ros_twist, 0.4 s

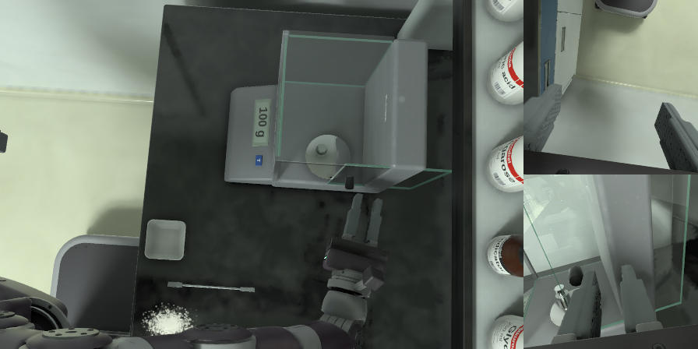R 300 -684 1098, 97 -20 -13, -20 -98 0, 23. L 346 -53 1214, 0 0 -100, 0 100 0, 94. Camera 210 -509 1929, 16 1 -99, 7 -100 0

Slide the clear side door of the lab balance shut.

right_twist: {linear: {x: 0.051, y: 0.056, z: -0.007}, angular: {x: 0.00, y: 0.00, z: 0.00}}
right_gripper: {position: 0.023}
left_twist: {linear: {x: 0.001, y: -0.001, z: 0.000}, angular: {x: 0.00, y: 0.00, z: 0.00}}
left_gripper: {position: 0.094}
